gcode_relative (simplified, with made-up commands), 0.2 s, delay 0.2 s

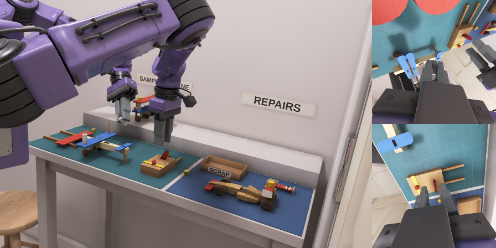R 533 -79 87, 0 0 -100, 97 23 0, 26. L 512 82 109, -32 -60 -73, 22 -80 56, 11. Base. Camera -89 -726 409, 71 64 -29, 69 -72 10

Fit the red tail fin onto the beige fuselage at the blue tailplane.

T2 G91 G1 X-4.2 Y6.8 Z4.6 A2.5 B6.4 C4.0 S0.0
